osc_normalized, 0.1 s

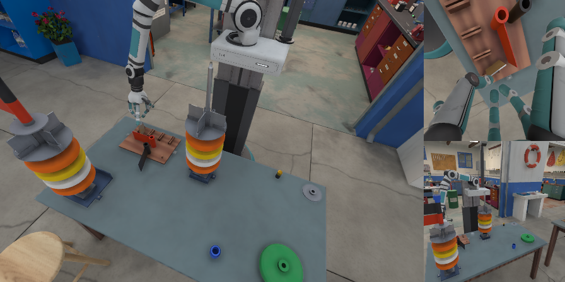R 328 -449 143, 20 5 -98, 23 -97 0, 18, tips 0 -17 147, 113 -37 129, 10 14 147, -10 14 147, -108 -35 133. Base. Camera 1007 197 913, -65 -19 -74, -37 93 8

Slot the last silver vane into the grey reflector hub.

[0.004, 0.001, -0.028, 0.002, 0.001, -0.013, 0.77, 0.000, 0.000, 0.000, 0.000, 0.000, 0.000, 0.000, 0.000, 0.000, 0.000, 0.000, 0.000, 0.000, 0.000, 0.000, 0.000, 0.000, 0.000]
